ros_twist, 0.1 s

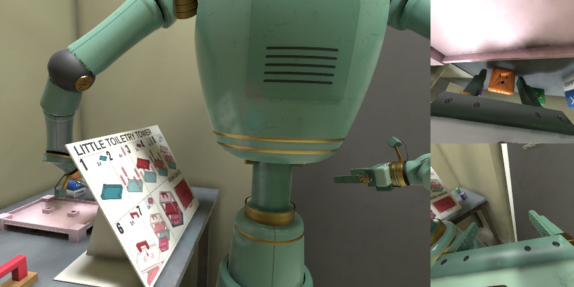R 146 -257 141, 71 65 -28, 68 -73 3, 110. L 182 508 25, 52 -39 -76, 59 81 -1, 66. Base. Camera -631 124 346, 99 3 -16, 4 -100 4

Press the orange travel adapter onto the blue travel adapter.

right_twist: {linear: {x: 0.000, y: 0.000, z: 0.000}, angular: {x: 0.00, y: 0.00, z: 0.00}}
right_gripper: {position: 0.110}
left_twist: {linear: {x: 0.000, y: 0.000, z: 0.000}, angular: {x: 0.00, y: 0.00, z: 0.00}}
left_gripper: {position: 0.026}
cmd_vel: {linear: {x: 0.000, y: 0.000}, angular: {z: 0.00}}
